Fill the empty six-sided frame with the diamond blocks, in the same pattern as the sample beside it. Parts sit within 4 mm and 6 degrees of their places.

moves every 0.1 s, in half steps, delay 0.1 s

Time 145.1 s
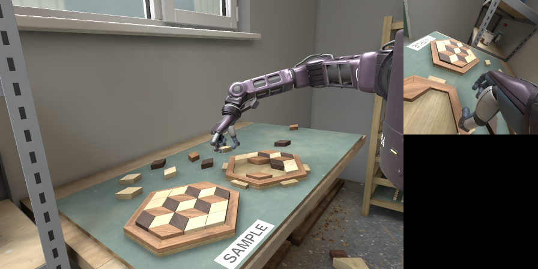C515 R511572451512597479413501450026t513512591i513566592m505536562r492534554l482533549e590515461

R374500495518530509500
R376502496518530509500
R377506497518528509500
R385516496517528506500
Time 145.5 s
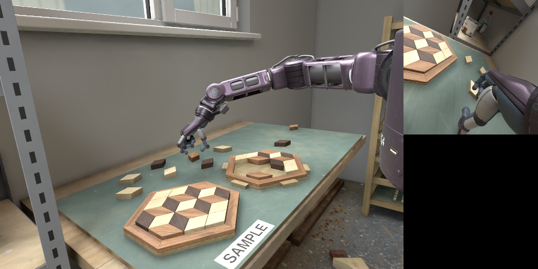C515 R486572451505599488405501469026t513512591i513566592m505536562r492534556l482533550e572515457

R411528496518526504500
R439538498515522505500e437478466
R470534499512514503500
R488520501508508502500
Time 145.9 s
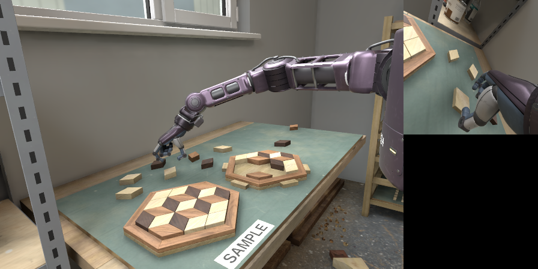C515 R469578451501600498401500485026t513512591i513566592m505536562r492534556l482533550e555514449

R501512498504504502500
hold
hold
hold
